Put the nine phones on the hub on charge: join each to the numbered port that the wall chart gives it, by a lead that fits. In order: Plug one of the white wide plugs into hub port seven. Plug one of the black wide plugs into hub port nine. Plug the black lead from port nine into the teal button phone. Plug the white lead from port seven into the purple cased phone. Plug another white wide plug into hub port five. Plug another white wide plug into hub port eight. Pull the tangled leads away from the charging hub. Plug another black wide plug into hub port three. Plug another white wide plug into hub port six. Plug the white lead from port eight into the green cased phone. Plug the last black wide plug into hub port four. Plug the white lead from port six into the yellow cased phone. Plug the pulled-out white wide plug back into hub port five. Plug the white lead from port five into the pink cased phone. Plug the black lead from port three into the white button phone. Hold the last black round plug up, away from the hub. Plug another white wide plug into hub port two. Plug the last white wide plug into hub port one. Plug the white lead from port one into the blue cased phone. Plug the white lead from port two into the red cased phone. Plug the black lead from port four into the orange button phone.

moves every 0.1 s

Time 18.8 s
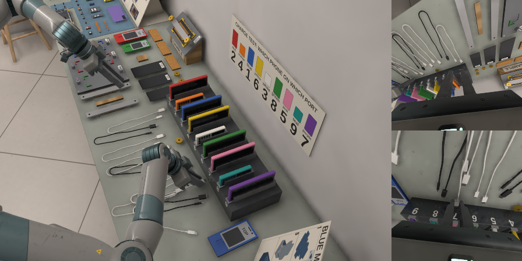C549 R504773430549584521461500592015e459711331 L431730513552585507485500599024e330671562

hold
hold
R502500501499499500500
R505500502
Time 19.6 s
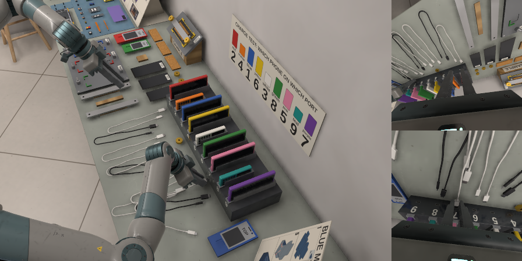C549 R506773431549585521460501592015e459710333 L431730513552585507485500599024e330671562

R504499502
R505499502
R507500502
R508499503 L500499499
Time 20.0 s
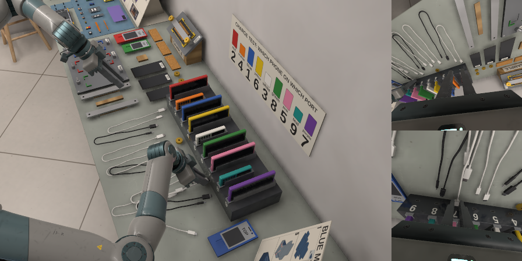C549 R507773431549585521460501592015e459710334 L430729512552585507485500599024e330671562

R510499503
R511499503
R510499503
hold
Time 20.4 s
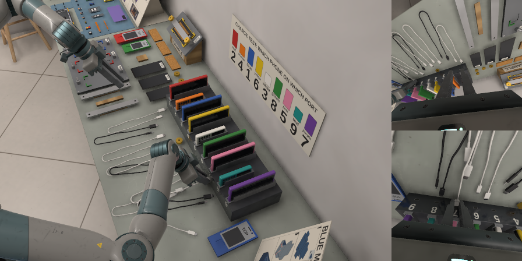C549 R509773432548585521460500592015e460709335 L430729512552585507485500599024e330671562

R504500500
R501500499
R500500499
R499500498
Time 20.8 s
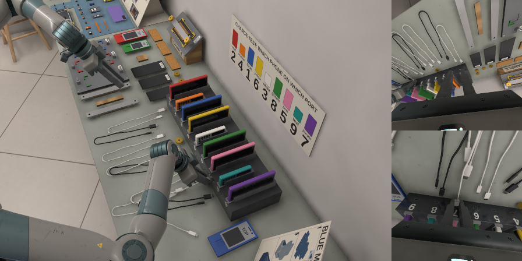C549 R509773432548585521460501592015e460709335 L431730513552585507485500599024e330671562

hold
hold
hold
hold
R499500499500500500511
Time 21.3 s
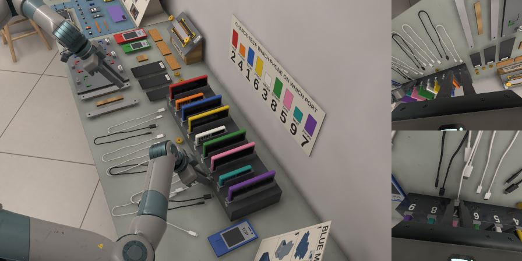C549 R509773432549585521460500592015e460710334 L431729513552585507485500599024e330671562

hold
hold
hold
R499497499
R495491497
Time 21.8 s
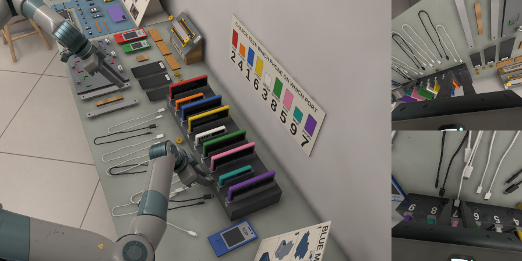C549 R509773432549585521460501592026e460710334 L431729513552585507485500599024e330671562

R491483495e500498495
R485473493
R481466490500501500500
R483462483500505501500
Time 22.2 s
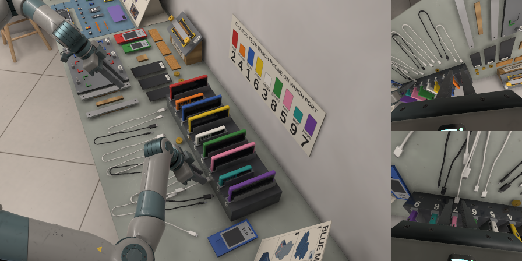C549 R505766430549585521460500592026e460708331 L431729512552585507485500599024e330670562

R488464476500509502500
R498478470499514503500
R506495469499516503500
R509511474499514502500
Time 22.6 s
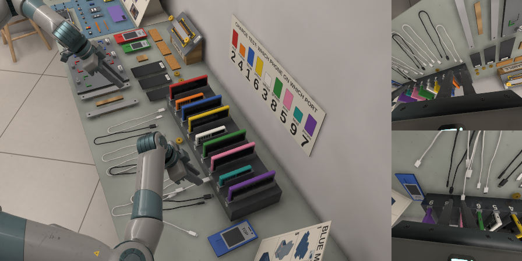C549 R503758422549586514472500596026e461704328 L431729512552585507485500599024e330670562

R507520483500509502500
R503522491
R501519495500502500500
R500512498
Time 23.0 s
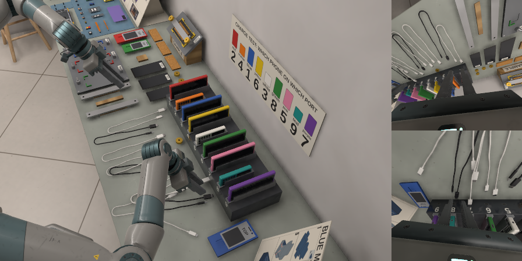C549 R505765417549587510480500598026e459707326 L431730512552585507485500599024e330670562

hold
R499501500500500500500
R499500499
hold
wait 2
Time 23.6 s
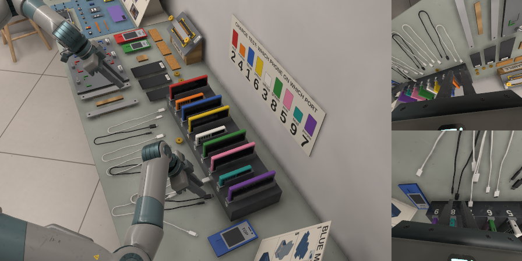C549 R505766417549587510480500598026e459708326 L431729512552585507485500599024e330670562

R506503500500500499500
R513508502500500498500
R518515503501500497500
R520520503501500497500
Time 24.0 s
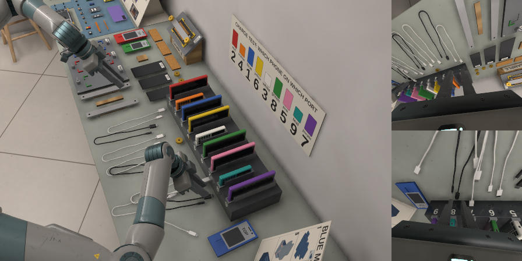C549 R508769418550586510480500598026e459708328 L431729512552585507485500599024e330670562

R516522501501500497500
R512521501
R506518500
R502514500
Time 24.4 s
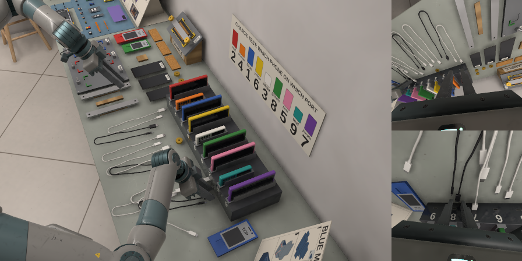C549 R513776419552585510480500598026e458712329 L431729512552585507485500599024e330670562

R496508499
R491503497
R490501497
R493501497
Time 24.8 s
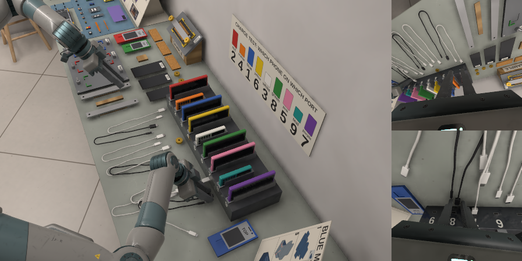C549 R511778418553584511480500598026e457713328 L431729512552585507485500599024e330670562

hold
R498501499
R498501499500500500474
hold
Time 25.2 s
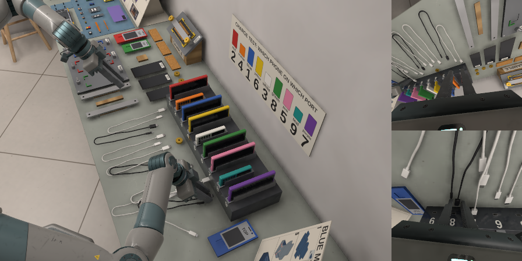C549 R511778418553584511480500598015e457713328 L431729513552585507485500599024e330670562

hold
hold
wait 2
R495495497
R491489494
